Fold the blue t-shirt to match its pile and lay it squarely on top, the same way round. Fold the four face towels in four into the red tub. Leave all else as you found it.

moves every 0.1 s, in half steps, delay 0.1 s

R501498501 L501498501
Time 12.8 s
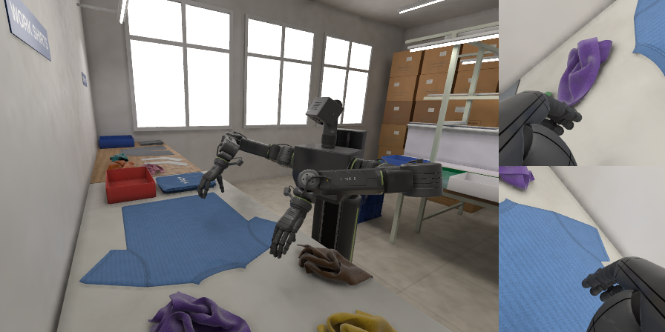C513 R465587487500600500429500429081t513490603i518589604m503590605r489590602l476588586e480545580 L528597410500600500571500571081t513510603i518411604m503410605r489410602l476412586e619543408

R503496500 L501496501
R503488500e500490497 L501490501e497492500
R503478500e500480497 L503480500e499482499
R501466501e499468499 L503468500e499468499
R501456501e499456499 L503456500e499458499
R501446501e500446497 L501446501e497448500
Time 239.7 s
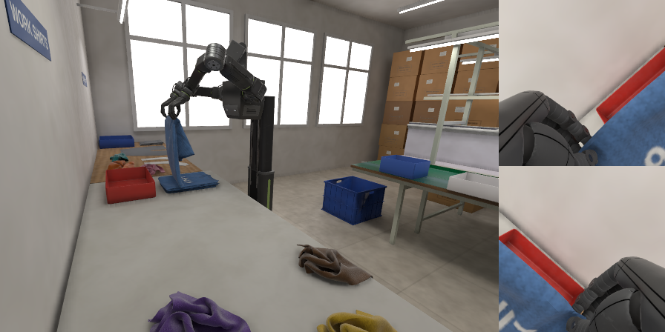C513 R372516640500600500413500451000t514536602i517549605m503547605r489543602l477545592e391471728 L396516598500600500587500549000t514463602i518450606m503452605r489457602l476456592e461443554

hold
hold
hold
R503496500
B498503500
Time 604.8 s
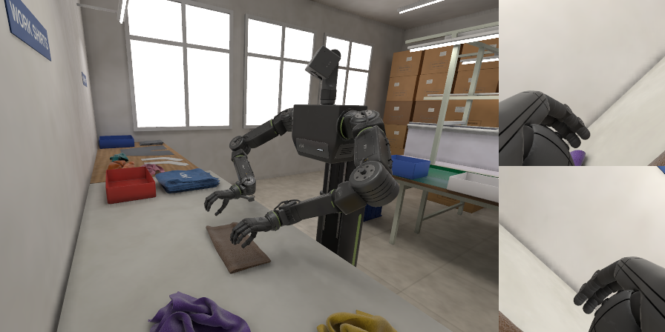C513 R462606486448579468433439458035t512516605i518563605m503563605r489563602l477565592e489551577 L492606428443579477573561530035t512484604i518437605m503437605r489436602l477435592e583545402

hold
hold
hold
hold
hold
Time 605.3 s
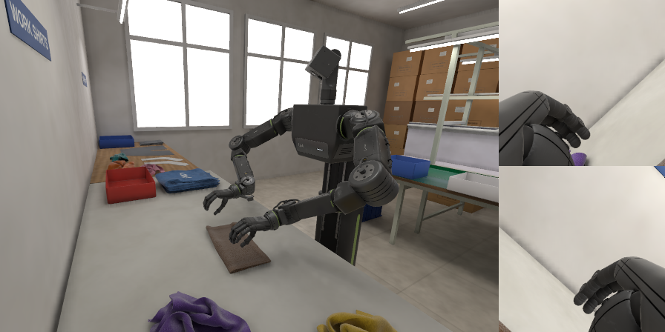C513 R463605486448579467433438458035t512516605i518563605m503563605r489563602l477565592e489551577 L493605427443579477573562530035t512484604i518437605m503437605r489436602l477435592e583545402

hold
hold
hold
R510494496506488497500t500499500i500501500m500501500r500501500l500501500 L511492486501502496500
R514492488510478493500t500498500i500502500m500502500r500502500l500502500 L518488473503502491500i500499500m500499500l500499500
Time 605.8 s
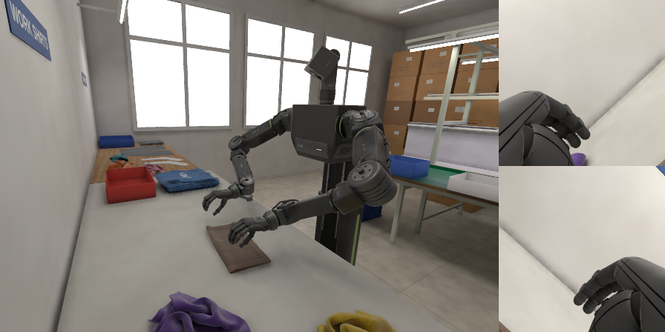C513 R463605485448579467434439457035t512516605i518563605m503563605r489563602l477565592e488551577 L493605427443579477573561530035t512484604i518437605m503437605r489436602l477435592e583544402

R519488483515468490500 L525482460504502490500
R522488480517466488500t500498500i500502500r500502500l500502500 L527480460505502489500t500501500r500499500
R524488481517464488500t500498500m500501500 L527478460504504487500
R522490480517464488500t500498500i500502500m500502500r500502500l500502500 L529476461504504487500
R524490478517464488500e479458493 L527476463505504486500e534456479
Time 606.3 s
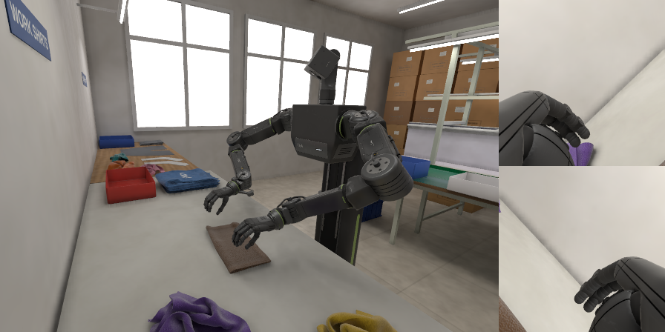C513 R467604481462586466442450436040t512513605i518566605m503566605r489566602l476568592e485544579 L498602419450584481579554529037t512485604i518436605m503436605r489436602l477434592e591537397

R524492475517464488500t500498500i500502500m500502500r500502500l500502500e477456486 L528476465505504486500i500499500m500499500r500499500l500499500e531456482
R524492475517464488500 L525474468504504487500
R523494473517464488500t500498500i500502500m500502500r500502500l500502500 L523474470504504487500t500501500
R525494471517464488500 L523472473505502489500
R526496473517464488500t501498500i500502500m500502500r500502500l501502500 L522472474505502489500l500499500
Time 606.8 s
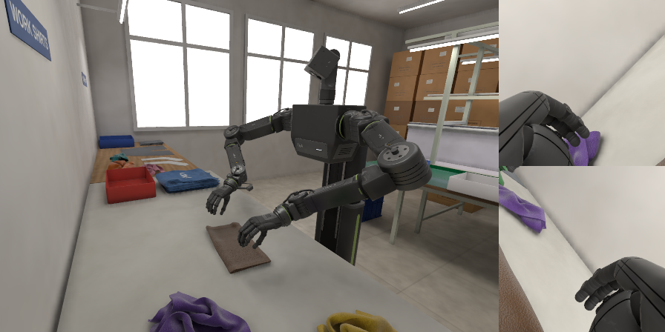C513 R473603475479593470459464416046t512511605i518568605m503569605r489569602l476571592e481536575 L503596412458590485585545529038t512486604i518435605m503435605r489435602l477433592e598529393

R526496473517464488500 L522472477504504487500
R525496471517464488500t500498500i500502500m500502500r500502500l500502500 L519470480504504487500t501501500i500499500m500499500r500499500
R523496470517464488500t500498500l500501500 L519470483504504487500
R525498468517464488500 L518468484505504486500
R528498465518462493500 L518466487504504487500
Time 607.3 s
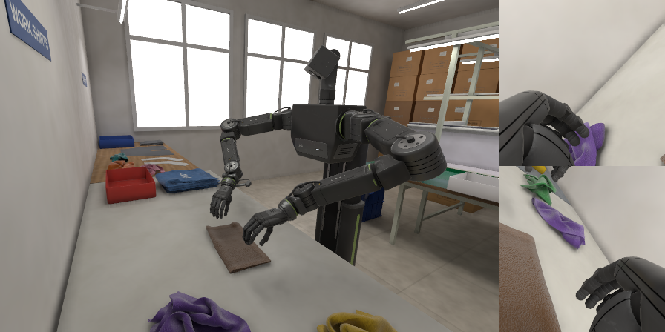C513 R478603470493597477477476406050t513508605i518570605m503571605r489571602l477573592e477525565 L507591408465593489589537528040t513487604i518435605m503434605r489434602l477433592e604522392

R532500464517460497500 L518462490504504487500
R534502458517458500500 L521458492504504487500
R537506455516458501500 L521454495504504487500e518460498
R539510451514456503500 L521452495503502489500e520458497
R539514451514456503500 L520452497503504489500
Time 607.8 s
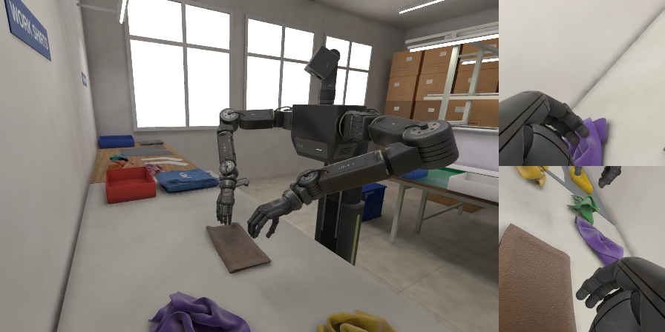C513 R486604460499599488509488401050t513508605i518571605m503571605r489571602l477573592e478513545 L512582406474596492592527527040t513487604i518434605m503434605r489434602l477433592e608515391

R536518454514456503500 L520456497503504489500
R530520460514458503500 L517458500504504487500e521482501
R525524468514458503500e541494409 L513468501504502487500
R518526478514460503500e534514427 L509476503503502489500
R511536488511470503500e524530454 L503484503503502491500
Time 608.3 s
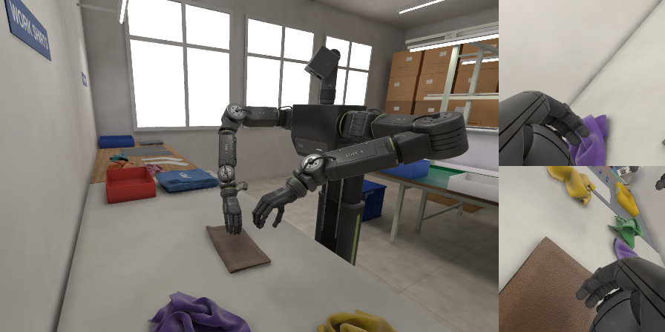C513 R491609453500600498538498408050t513508605i518571605m503571605r489571602l477573592e485510524 L515576405482598495595519525040t513487604i518434605m503434605r489434602l477432592e612510392

R506546497e512548479 L503492503501502496500
R503560503503494500500e504570496
R500566503e504574504
R500552503e504560504
hold
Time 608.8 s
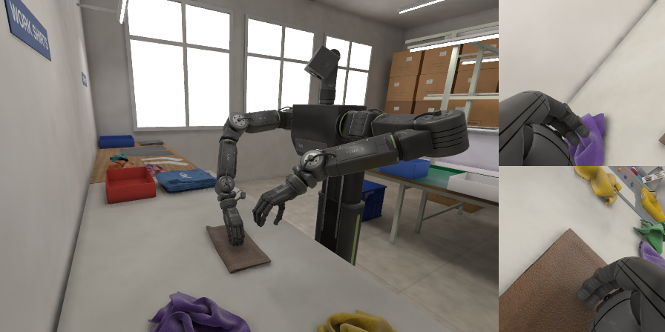C513 R491620453500600500542500409050t513508605i518571605m503571605r489571602l477573592e487521522 L515575405483598496595518525040t513487604i518434605m503434605r489434602l477432592e613510392

hold
hold
L500498503
hold
hold
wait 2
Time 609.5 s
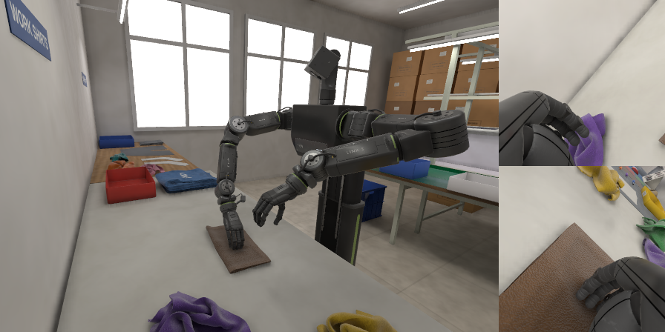C513 R491621452500600500542500409050t513508605i518570605m503571605r489571602l477573592e487523522 L515575405483598496595518525040t513487604i518434605m503434605r489434602l477432592e612510392

L499498504
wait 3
R502502504
R502504504t500503500i500498500m500498500r500498500l500498500
Rt500508500i500496500r500494500l500494500
Rt501516498i500492499m500496499l500494500
Rt501522496i500488499m500494499r500495500l500495500
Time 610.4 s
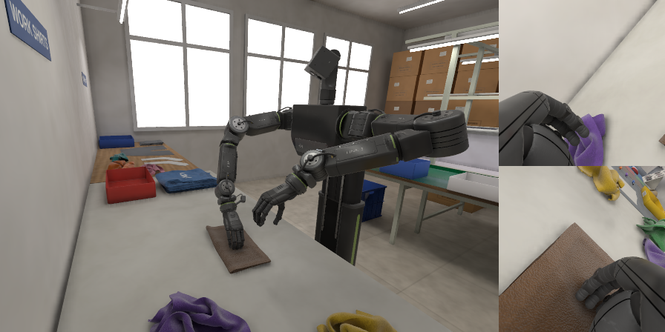C513 R491621453500600500542500409043t513513605i518568605m503569605r489566602l477568592e487523522 L515575406483598496595518525040t513487604i518434605m503434605r489434602l477432592e612510392

Rt501520495i500488498m500492499r500495500l500496500
Rt501511498i500491499m500493500r500494500l500494500
Rt500503500m500495500r500494500l500494500
Rt500496502i500499501m500498501r500497500l500497500
Rt499490502i500503501m500501501r500502500l500502500
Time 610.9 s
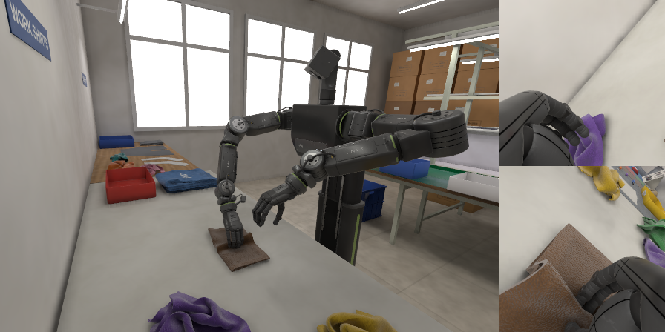C513 R491622452500600500542500409017t513529602i518557604m504561604r489559602l477561592e487523522 L515575405483598496595518525040t513487604i518434605m503434605r489434602l477432592e612510392

Rt499487502i500506501m500502501r500504500l500505500
Rt499487502m500503501r500504500
Rt500489502i500506501
Rt500497501i500502501m500501501r500498500l500498500 L501500501
Rt501506499i500498500m500499500r500494500l500493500
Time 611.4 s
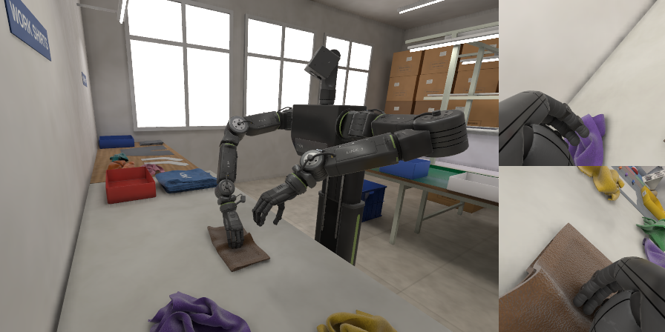C513 R491621453500600500542500409034t513516605i518562605m504562605r489562602l477564592e487523522 L515575406483598496595518525040t513487604i518434605m503434605r489434602l477432592e612510392

Rt501515497i500493499m500497499
Rt502520495i500490498m500496499
Rt501517495m500496499
Rt501513496i499492498m500495499r500498500l500498500
Ri499493499m500495500r500497500l500497500
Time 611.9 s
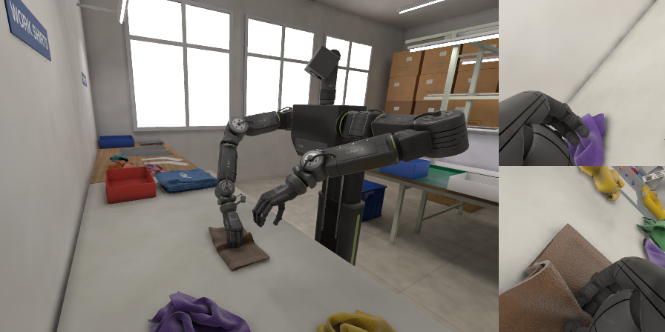C513 R491622453500600500542500409010t514533601i517554604m504558604r489556602l477558592e487523522 L515575405483598496595518525040t513487604i518434605m503434605r489434602l477432592e612510392

Rt501508498
Rt501509497i500493498m500496499r500497500l500497500
Rt501510497i500492498m500495499r500497500l500497500
Rt501511496r500496500
hold
Ri500491497m500495499l500498500
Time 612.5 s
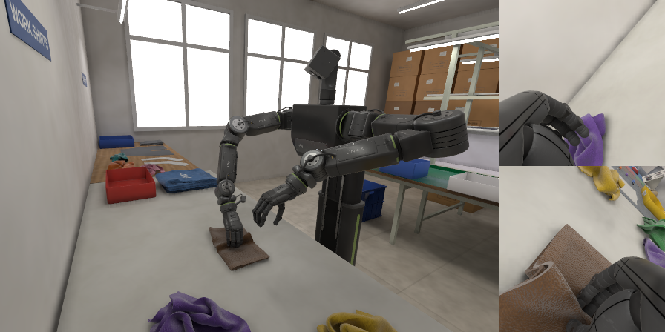C513 R491622453500600500542500409008t513534602i517554605m503555604r489553602l476553592e487523522 L515575405483598496595518525040t513487604i518434605m503434605r489434602l477432592e612510392

Rt502511496
hold
Rt502512496m500495499r500498500
Ri500491498
Rl500499500
Rt503512495i499490497m500495498r501498499
Rt502513495i499490497m500494499r501497499l500498500
R502500504
R500488503e496496510
R499474504t503514494i500489496
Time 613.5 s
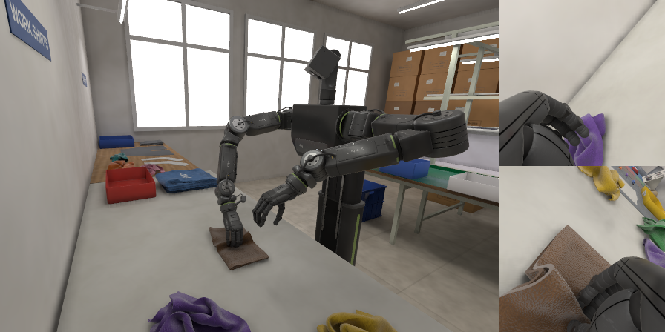C513 R491621453500600500542500409006t512534602i517553605m503553605r490550602l476550592e486523522 L515575405483598496595518525040t513487604i518434605m503434605r489434602l477432592e612510392

R500460503m500494498r500497500
R500452503l501499500e490466513
R503448503e490464513
R502448504e490464516
R503446503m501495498e492466514
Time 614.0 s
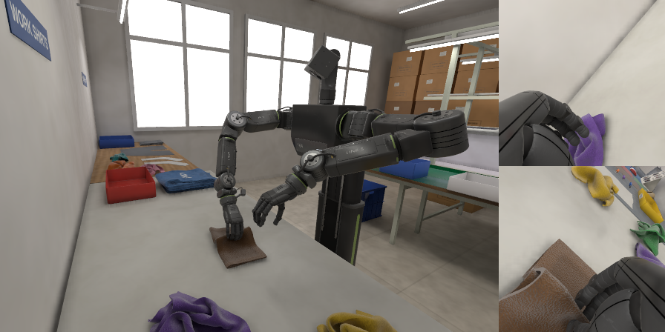C513 R491613453500600500542500409006t512534602i518552605m503552605r490549603l477549592e484516525 L515575405483598496595518525040t513487604i518434605m503434605r489434602l477432592e612510392

R500444503e493462513
R501444501e495464511
R500444503e495464514
R501442501e493468519
R500440503e495466517
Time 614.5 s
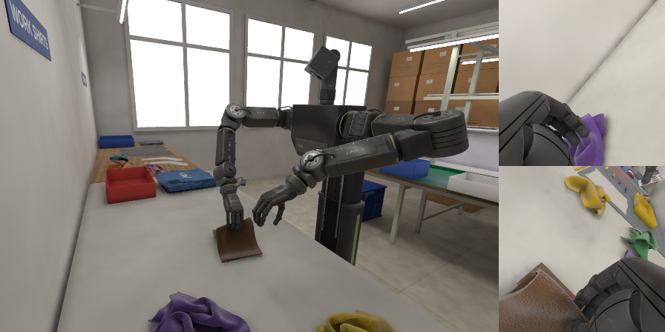C513 R491600453500600500542500409006t512534602i518552605m504552605r490549603l477549592e483508528 L515575405483598496595518525040t513487604i518434605m503434605r489434602l477432592e612510392

R500438503e495466520
R502436504e496464518
R503434503e496466521
R503434503t502515494e498466520
R501434501
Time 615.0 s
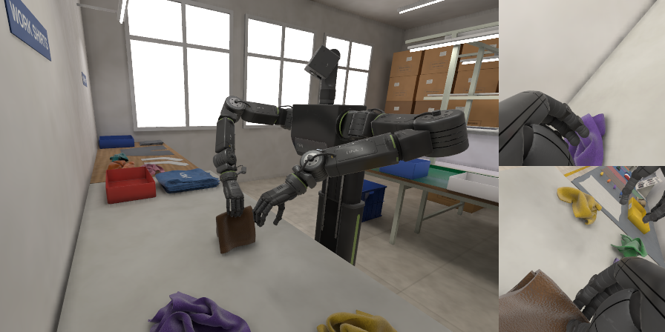C513 R491589453500600500542500409006t512534602i518552605m504552605r490549603l477549592e482500532 L515575405483598496595518525040t513487604i518434605m503434605r489434602l477432592e612510392

R500436503
R500452503i499488497
hold
Ri499488496
Ri499488496m500494498r500497499l500499500
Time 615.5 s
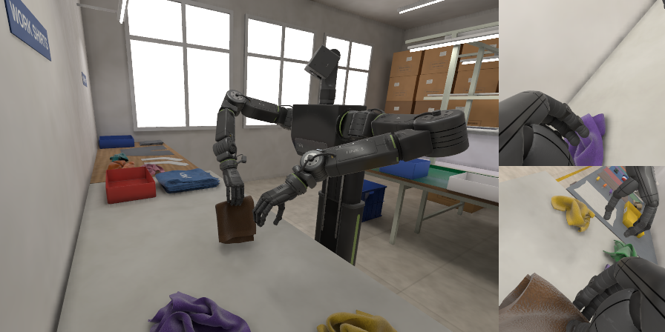C513 R491580453500600500542500409006t512533603i518552606m504552605r490549603l477549592e483495534 L515575405483598496595518525040t513487604i518434605m503434605r489434602l477432592e612510392

hold
hold
R503498503t503516494
hold
Rt503517493
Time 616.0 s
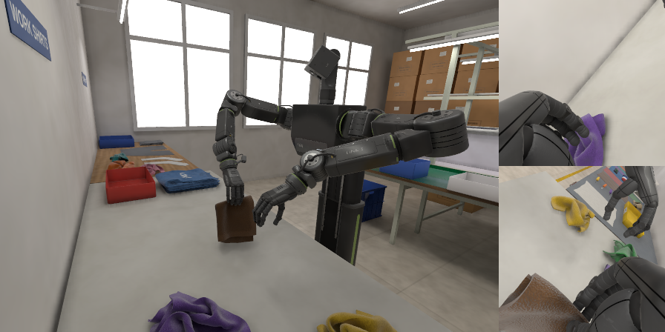C513 R491580453500600500542500409006t512534603i517552606m503551605r489548603l477548592e483495534 L515575405483598496595518525040t513487604i518434605m503434605r489434602l477432592e612510392

Ri500487496m500494498l500499500
Ri500487495r500497499
hold
Ri499487495
Rm501493497
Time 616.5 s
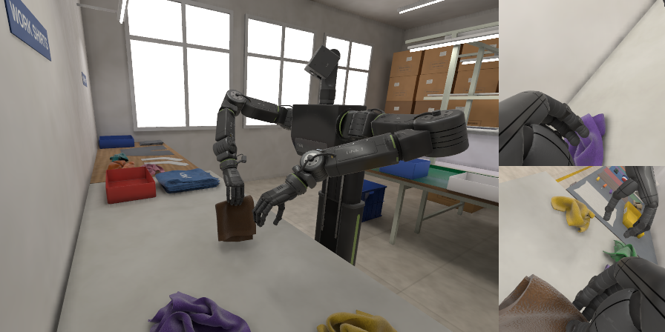C513 R491580453500600500542500409005t512534603i518552606m503551606r489548603l477547592e483494534 L515575405483598496595518525040t513487604i518434605m503434605r489434602l477432592e612510392

hold
hold
hold
hold
hold
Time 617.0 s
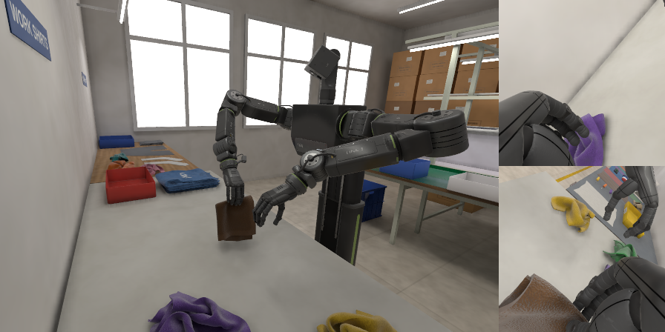C513 R491580453500600500542500409005t512534603i517552606m504551606r489547603l477547592e483494534 L515575405483598496595518525040t513487604i518434605m503434605r489434602l477432592e612510392

hold
hold
hold
hold
hold
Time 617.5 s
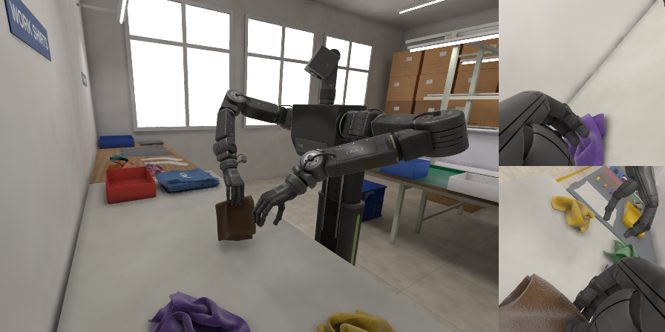C513 R491580453500600500542500409005t512534603i517552606m504551606r489547603l477547592e483494534 L515575405483598496595518525040t513487604i518434605m503434605r489434602l477432592e612510392

hold
hold
hold
R497498506499502501500 L500498506
R482490516496514502500 L490494516500504500500
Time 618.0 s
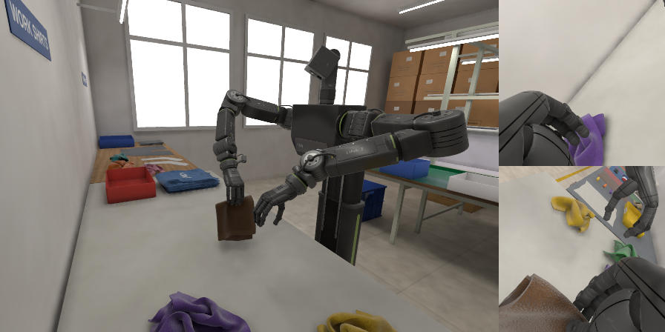C513 R491580453500600500542500409005t512534603i517552606m504551606r489547603l477547592e483494534 L515575406483598496595518525040t513487604i518434605m503434605r489434602l477432592e612510392

R465484528492526503500 L479492527500508500500
R453478538489538503500 L471488536499512499500
R447476544486542503500 L468488539499512499500
R444476544486544503500 L470488540499512499500
R447476541487542505500 L471488539500512500500
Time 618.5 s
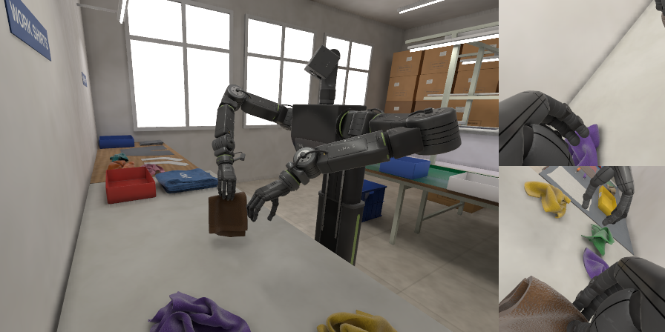C513 R481576460497600492517493402005t511534603i517552606m504551606r489548603l477547592e483487542 L509573412484599497597517517040t513487604i518434605m503434605r489434602l477432592e606508391

R454478536487536505500 L474490536500512500500
R464480529489530503500 L478490529500510500500
R468484525490526502500e501488525 L482492524500508500500
R467484526492526503500e496496530 L481492526500508500500e469486503
R460484533493532504500e494500541 L477490530500510500500
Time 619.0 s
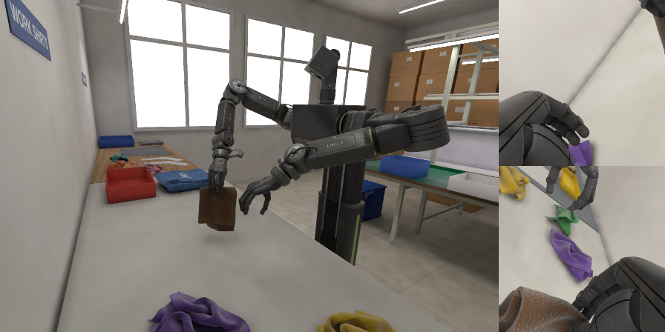C513 R474573464493599486498486401005t510534603i517552606m504551606r489548603l477547592e484482547 L505572417484599498598517511040t513487604i518434605m503434605r489434602l477432592e600507392

R451480539492538506500e493500548 L471490536501512499500
R449478542489542506500e494502550 L468488539501512499500
R447478544487542505500 L468488539500512500500
R447476541486542506500 L470488540500512500500
R447476541486544503500e491518555 L470488540500512500500
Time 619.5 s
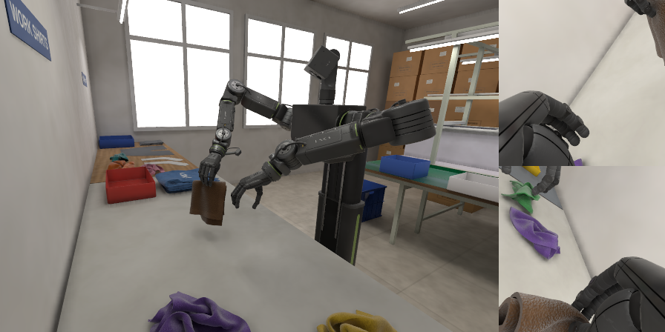C513 R463569472485597482471478407005t510534603i517552606m504551606r489548603l477547592e483482558 L498570424484599499599516503040t513487604i518434605m503434605r489434602l477432592e591504393

R446476539486544506500e490526557 L468488539499512499500
R447476541487544505500e490532560 L468488539499514499500
R446476542487542505500e491536555 L468488539500514500500
R447476541487542505500e493538554 L468488539500514500500
R447476541486544506500e494540550 L471488539500512500500
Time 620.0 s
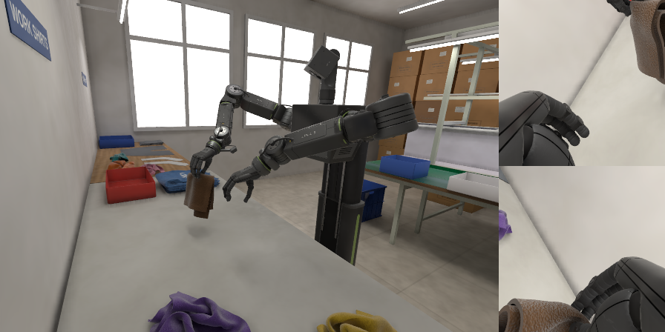C513 R451564480476595479446469422005t509534603i517552606m504552606r489548603l477547592e481487570 L492568432485599501599515494040t513487604i518434605m503434605r489434602l477432592e583501395

R448478539486544506500t506517493e494544544 L471488539500512500500
R446476539486544506500e495544540 L471488539500512500500
R446476539485544505500e496542533 L468488539501512499500
R446476539485544505500e496544527 L468488539501512499500
R455478535487538505500e498536520 L472490535500512500500
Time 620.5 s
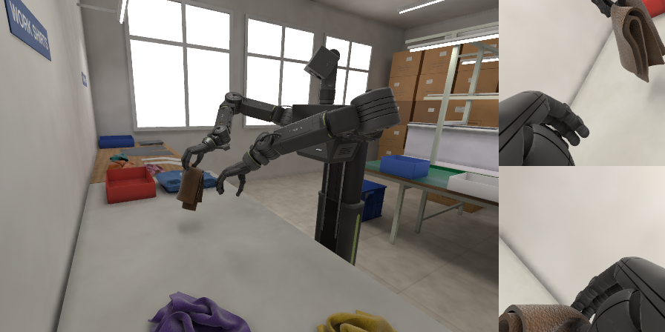C513 R440559488467592478426460445005t508534603i517551606m504552606r489549603l477547592e480496578 L485566440486599502598514486040t513487604i518434605m503434605r489434602l477432592e574498399

R471484525493526504500r501495498e497526511 L484492523
Re499512504
hold
L503500500500500500500
hold
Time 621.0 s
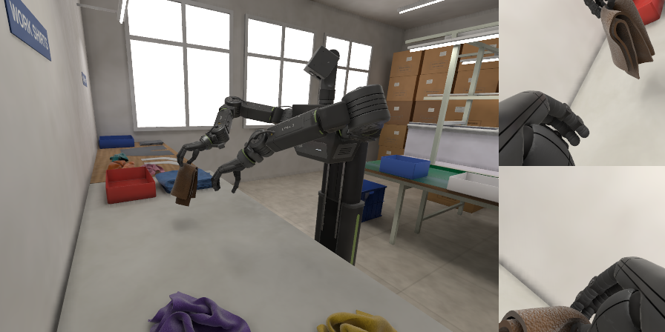C513 R436557491463590479421457455005t508534603i517551605m504552606r489549603l477547592e480499580 L482565443486599502597514482040t513487604i518434605m503434605r489434602l477432592e571497401

hold
hold
hold
L504498501
L506498500
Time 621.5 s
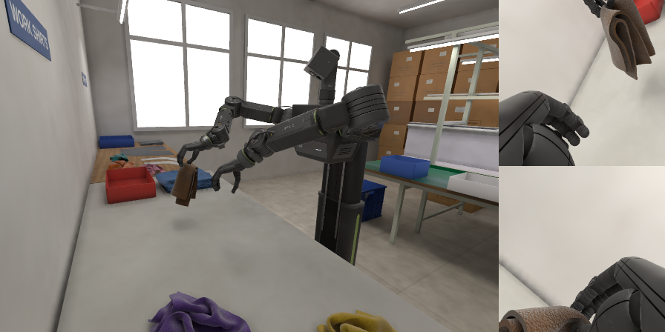C513 R436557491463590479421457455005t508534603i517551605m504552606r489549603l477547592e480499580 L482565443486599502597514482040t513487604i518434605m503434605r489434602l477432592e571497401

hold
hold
hold
L503500500
hold
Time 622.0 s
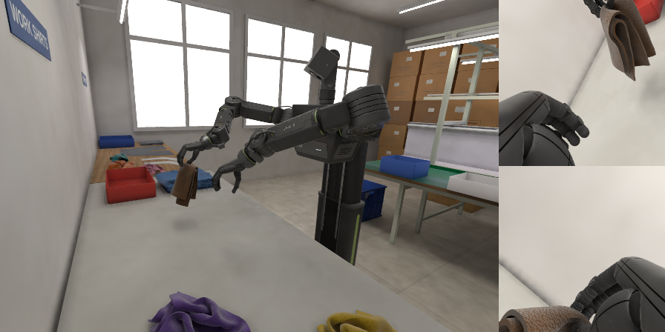C513 R436557491463590479421457455005t508534603i517551605m504552606r489549603l477547592e480499580 L483565442486599502597514482040t513487604i518434605m503434605r489434602l477432592e572497401

hold
hold
hold
hold
hold
